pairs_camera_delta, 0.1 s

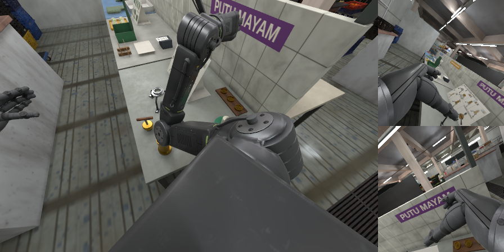R 100 -331 395, -7 -65 76, 99 -16 -4, 79, tips 13 -10 103, 16 89 104, 3 73 104, -11 78 103, -23 83 88. L -426 -64 337, 75 -43 50, 62 72 -31, 81, tips 13 10 103, 18 -89 104, 3 -89 105, -11 -90 102, -24 -88 86. Base. Camera 629, 0 -57 -82

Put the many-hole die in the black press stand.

R: grip=-18 index index_x=-2 index_y=+0 index_z=+0 middle middle_x=+2 middle_y=-37 middle_z=-37 ring ring_x=+2 ring_y=-45 ring_z=-44 little little_x=+6 little_y=-52 little_z=-26 | L: position x=+0 y=+0 z=+0 rotation rx=+0.0 ry=-0.1 rz=+0.0
